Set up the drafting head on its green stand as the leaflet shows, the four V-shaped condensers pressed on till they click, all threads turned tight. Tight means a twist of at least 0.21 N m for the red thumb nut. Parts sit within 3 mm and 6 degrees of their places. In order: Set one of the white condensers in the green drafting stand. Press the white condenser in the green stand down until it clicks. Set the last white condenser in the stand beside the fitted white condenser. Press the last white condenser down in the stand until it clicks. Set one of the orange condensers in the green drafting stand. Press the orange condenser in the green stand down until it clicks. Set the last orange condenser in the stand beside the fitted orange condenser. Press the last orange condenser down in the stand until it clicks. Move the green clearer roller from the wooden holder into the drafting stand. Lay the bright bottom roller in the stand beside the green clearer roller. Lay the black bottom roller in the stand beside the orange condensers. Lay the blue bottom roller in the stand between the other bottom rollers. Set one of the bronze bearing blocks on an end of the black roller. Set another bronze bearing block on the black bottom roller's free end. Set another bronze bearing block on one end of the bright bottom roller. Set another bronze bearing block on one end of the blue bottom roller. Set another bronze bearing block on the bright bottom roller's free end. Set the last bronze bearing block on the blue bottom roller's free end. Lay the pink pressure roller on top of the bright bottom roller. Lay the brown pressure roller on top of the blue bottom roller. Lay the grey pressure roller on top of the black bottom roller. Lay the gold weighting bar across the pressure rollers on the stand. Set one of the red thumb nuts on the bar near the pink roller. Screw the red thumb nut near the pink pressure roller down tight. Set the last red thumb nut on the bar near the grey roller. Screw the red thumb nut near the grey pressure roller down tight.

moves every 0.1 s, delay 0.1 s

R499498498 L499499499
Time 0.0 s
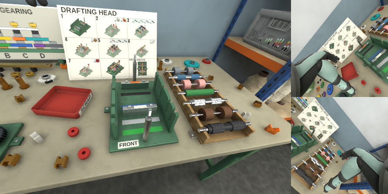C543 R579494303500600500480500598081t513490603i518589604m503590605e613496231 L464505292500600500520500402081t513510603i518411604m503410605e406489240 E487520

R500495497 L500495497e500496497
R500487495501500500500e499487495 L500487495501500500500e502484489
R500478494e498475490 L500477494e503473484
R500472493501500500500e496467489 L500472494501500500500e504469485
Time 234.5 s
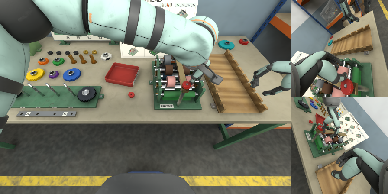C556 R584568306500600500458500591022t513522604i518556605m503556605e629569240 L542577322500600501431500428030t516476603i518434606m503433606e454512296 E500542

L489500494500496500500t499515502
L487499498500496500500t495515501
L487499502500495500500t493512500e497495498
L488499505500495500500t492508499
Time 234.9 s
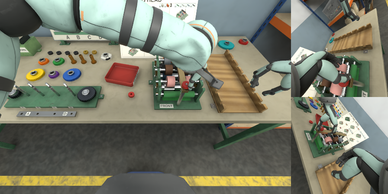C556 R584567306500600500458500591022t513522604i518556605m503556605e629569241 L539577321500600500436500423043t521489605i518434606m503433606e452509295 E500542

L491498507500496500500t490503499
L493498509501496500500t490498500
L497499510501496500500t492495500
L501498509500496500500t494492500
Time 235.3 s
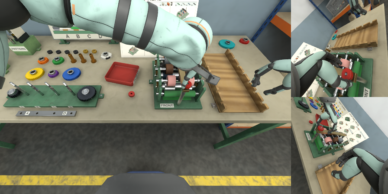C556 R584567305500600500458500591022t513522604i518556605m503556605e630568240 L536576324500600501441501419051t511497604i518434606m503433606e452508295 E500542

L504498506500495500500t498492500
L506498504500495500500t501492500
L507498502500496500500t504491500
L508499498501496500500t507491500
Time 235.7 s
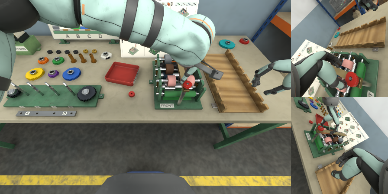C556 R584567305500600500458500591022t513522604i518556605m503556605e630568240 L538576327500600500447500415046t504492604i518434606m503433606e456509294 E500542

L508499494501495500500t509493500
L507499491500495500500t511496501
L503499489500495500500t511502502
L499500487500495499500t510506502
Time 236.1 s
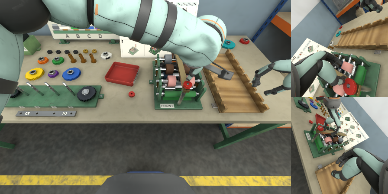C556 R584567305500600500458500591022t513522604i518556605m503556605e630568240 L541576325500600500453500412031t510477603i518434606m503433606e460507292 E500542

L495500488500496499500t507511502
L491500490500496500500t503514502
L488500493500495500500t499515501
L487499496501495500500t495513500
